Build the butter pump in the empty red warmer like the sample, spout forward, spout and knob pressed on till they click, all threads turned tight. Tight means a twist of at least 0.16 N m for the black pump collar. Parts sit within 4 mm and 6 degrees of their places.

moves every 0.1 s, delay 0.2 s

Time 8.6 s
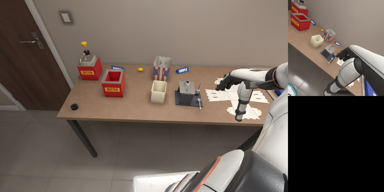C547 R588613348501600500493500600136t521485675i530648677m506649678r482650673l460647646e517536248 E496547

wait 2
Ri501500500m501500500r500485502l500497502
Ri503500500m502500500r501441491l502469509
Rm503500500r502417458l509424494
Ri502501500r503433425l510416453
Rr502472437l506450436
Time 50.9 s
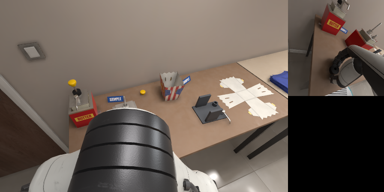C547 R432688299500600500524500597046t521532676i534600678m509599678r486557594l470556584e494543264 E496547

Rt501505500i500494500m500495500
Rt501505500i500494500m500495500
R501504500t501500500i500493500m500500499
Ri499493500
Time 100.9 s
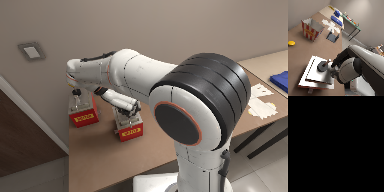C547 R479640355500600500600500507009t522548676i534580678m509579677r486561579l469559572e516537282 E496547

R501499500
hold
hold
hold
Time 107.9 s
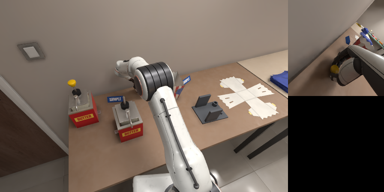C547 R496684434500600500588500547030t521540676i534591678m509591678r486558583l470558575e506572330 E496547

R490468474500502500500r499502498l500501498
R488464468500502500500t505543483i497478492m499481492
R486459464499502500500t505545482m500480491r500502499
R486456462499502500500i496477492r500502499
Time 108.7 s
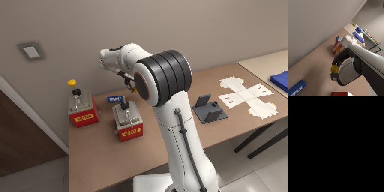C547 R486653409500600501590500543030t521540676i534591678m509591677r486561579l469559572e508551309 E496547

R488455459
R489457458
R489459457498499500500
R491462457498498500500
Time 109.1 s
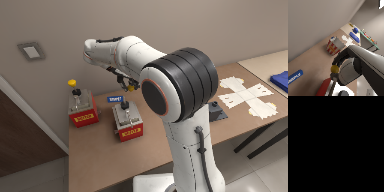C547 R481636394500600501590500543030t521540676i534591678m509591677r486561579l469559572e512542294 E496547

R493468461499497500500
R495476466
R496486474498499500500
R497495481498499500500
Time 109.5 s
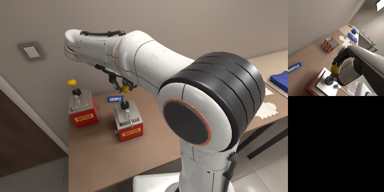C547 R476619374499600502589500546030t521540676i534591678m509591677r486561579l469559572e519536281 E496547

R499502490
R501506496
R501505499
hold
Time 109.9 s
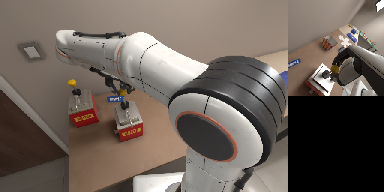C547 R474617367499600500588500547030t521540676i534591678m509591677r486561579l469559572e522535277 E496547

Rt506545482m498480492
hold
R501500500500500501500
R502502500500500503500
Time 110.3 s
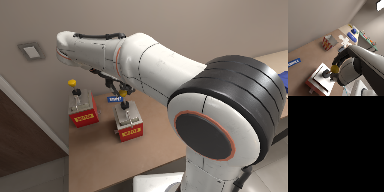C547 R474618367500600500588501547030t521540676i534591678m509591677r486561579l469559572e522535277 E496547

R502503500500500504500
R502504500
R502504499
R501505499
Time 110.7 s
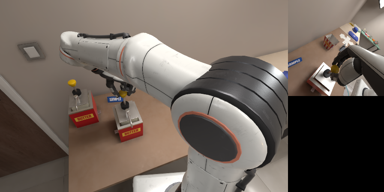C547 R474620367496600500588504547029t521540676i534591678m508591678r486561579l469559572e523535276 E496547

R501505499
R501505499
R501504500
R501504500
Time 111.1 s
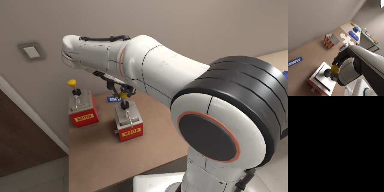C547 R474622367496600500588504547029t521540676i534591678m508591678r486561579l469559572e523535276 E496547

R502505499
R502506499
R501508499499500500500
R501510499
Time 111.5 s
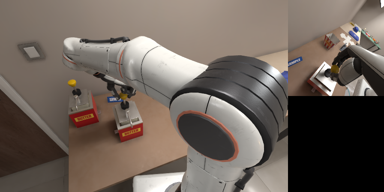C547 R474623368495600500588504547029t521540676i534591678m508591677r486561579l469559572e522535277 E496547

R502512498
R502514498
R502513500t505540484
R502514500
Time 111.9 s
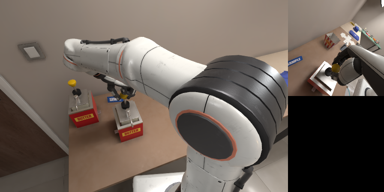C547 R474625367495600500588504547023t521544675i533589677m508588676r486561579l469559572e522535277 E496547

R502515499
R503514499
R503511499
R503509499
R502506499
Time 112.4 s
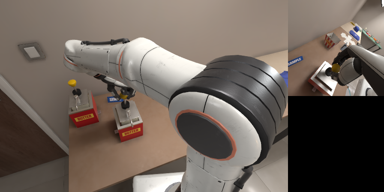C547 R474625368495600500588505547023t521544675i533589677m508588676r486561579l469559572e522535277 E496547

R502504500
R502502500
R502500500
hold
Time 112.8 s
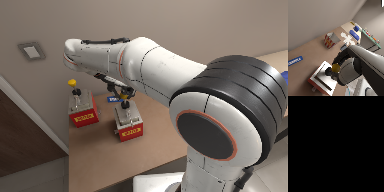C547 R474625367495600499588505547023t521544675i533589677m508588677r486561579l469559572e522535277 E496547

hold
hold
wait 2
R502504500
R502506500
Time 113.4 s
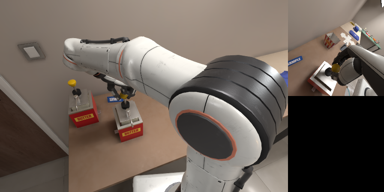C547 R474624367495600499588505547023t521544675i533589677m508588677r486561579l469559572e522535277 E496547

R502508499
R502510499
R503512499
R503513500
R502515499
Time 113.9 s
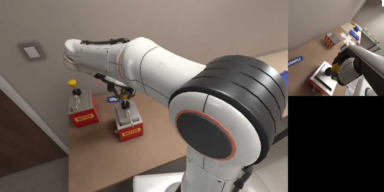C547 R474625368495600500588505547023t521544675i533589677m508588676r486561579l469559572e522535277 E496547

R502518499
R503520499
R502514501t504536485i497480493m500483493
R501503500t501523490i498486495m500486494
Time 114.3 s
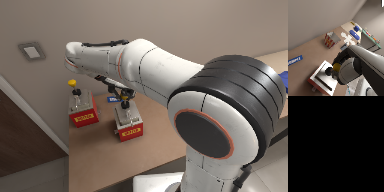C547 R474627367495600499588505547015t522550674i533586677m507586675r486561579l469559572e522535278 E496547

R502497499t500518493i498487496m500490497
R503495500t500519492i498485495
R502494500t500521491i497484494m500490496
R501493500t500522491i497483494m500489496
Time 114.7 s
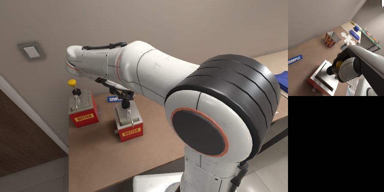C547 R474630367496600499588504547000t524565670i532577674m507575672r486561579l469559572e521535278 E496547

R501493500
R502493499t500524490i496483494m500489495
R502493499t501523489i496485494m500489495
Rt501524489i496483493
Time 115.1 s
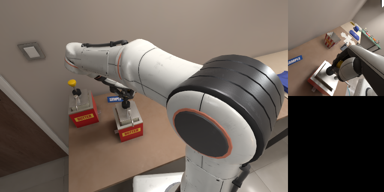C547 R474627367496600499588504547000t522566671i533573675m507572673r486561579l469559572e522535277 E496547

R501497500i496482492m500488494
hold
Rt502525488i495481491
hold
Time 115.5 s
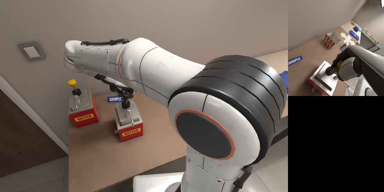C547 R474626367496600499588504547000t521566671i533574676m507572673r486561579l469559572e522535277 E496547

Rm501488494
R499500499i495480491
R498500498m500487493
R497500498t500525488
R497500499i495480491m498486493
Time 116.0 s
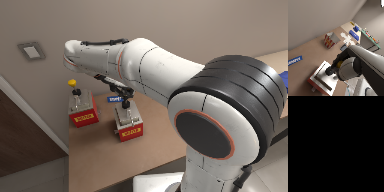C547 R474626367496600499588504547000t523567671i533573676m509572674r486561579l469559572e522535277 E496547

R497499498
R498498498i497477489
Rt506528486m502488494
R501496498t507528485i502478490m503488493
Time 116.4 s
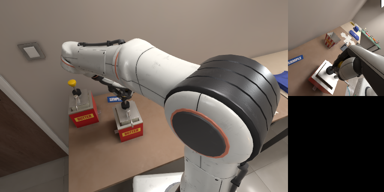C547 R472626366496600499588504547000t520567671i528575677m505571674r486561579l469559572e521535278 E496547

R501494497
R501491499i500479490m501486492
R501490500t503528485i495481491
R501489500t502525488i493484493m498488494
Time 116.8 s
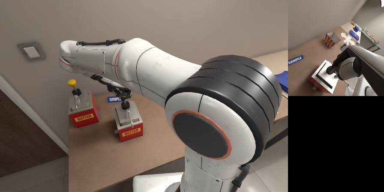C547 R471625366495600499588504547000t524568671i534574677m509572675r486561579l469559572e521535277 E496547

R501490500t500521490i493486494m497490495
R501492500t501524488i493482492m497488493
R501493499t503528485i494478490m497485492
R501495499t503529485
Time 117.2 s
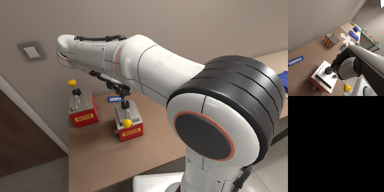C547 R471621366496600499588504547000t524569671i535576678m510572675r486561579l469559572e521535277 E496547

hold
Rt505520489i492482492m502495497
Ri494488495
Rt505511494i495488495m501498499r499501498l500501499
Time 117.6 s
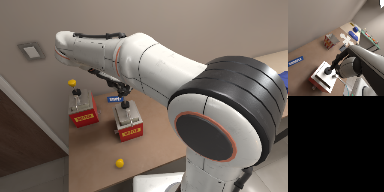C547 R471619366496600499588504547000t521583666i535567675m506560669r486561579l469559572e522535277 E496547

Rt502505497i497490496m501501501r500501497l499501498
Rt501499500i497493499m501504503r500501497l499501497
Rt499492502i498496500m501507503r500501497l499501498
Rt497486504i499498500m500510505r500501497l500501498
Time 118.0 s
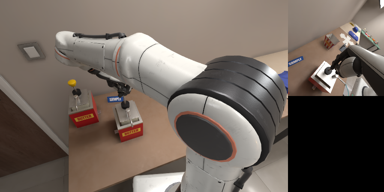C547 R471619366496600499588504547000t523583666i535569676m507561669r486562578l468560571e522535277 E496547

Rt496480506i500501500m500515507r500501498l500502498
Rt495479507i500503501m500516508r500500502l502499502
Ri501504501m500517508r500499506l502497506
Rt494480506r500498507l502496507
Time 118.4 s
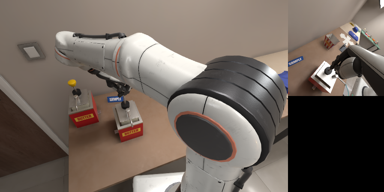C547 R471619366496600499588504547000t523579665i536570677m507560668r486562575l467562568e522535277 E496547

Rt494479506i502505501m499518508r500498506l501498506
Rr500499504l501499504
Rt493480506i503506502m499519509
Rt493474507i503508503m499520510r500498510l501498508
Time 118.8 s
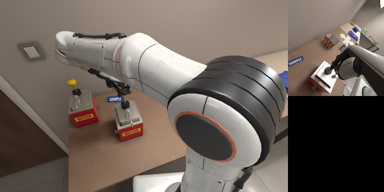C547 R471619366496600499588504547000t523579664i536569677m507560667r486560582l469558574e522535277 E496547

Rt493473508i503508504m498520511
Rt493473508
Rt493473508m497521512
hold
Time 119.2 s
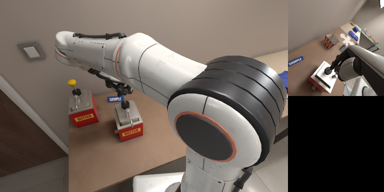C547 R471619366496600499588504547000t522577663i536568677m507558665r486557592l470556583e522535277 E496547

Rt494473508
Rt494471508i502507502m496526513r500500499
Rt494472508i502506502m496526513r500500496l501500497
Ri503507502l501500496
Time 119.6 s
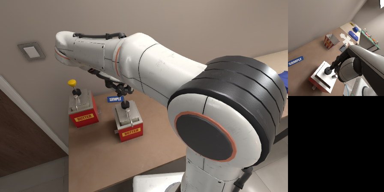C547 R471619366496600499588504547000t522575663i536568677m507557665r486557594l470556584e522535277 E496547

Rr500500496
Rr499501496l500501497
Rm495526514
hold
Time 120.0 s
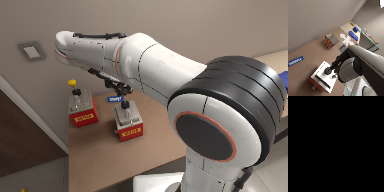C547 R471619366496600499588504547000t522574662i536567677m507557664r486557590l470556581e522535277 E496547

Rm495525515r500501499
Rl501500499
Rt494473508
hold
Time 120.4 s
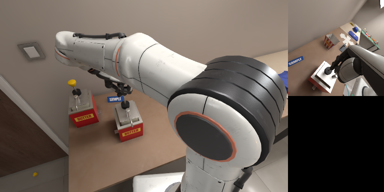C547 R471619366496600499588504547000t522574662i536566676m507557664r486558587l470557579e522535277 E496547

Rt494473508
Ri503509503
Rm495525515
hold
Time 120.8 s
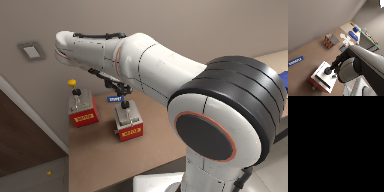C547 R471619366496600499588504547000t522573662i536566676m507557664r486559586l470557578e522535277 E496547

hold
hold
Rm495525516
hold
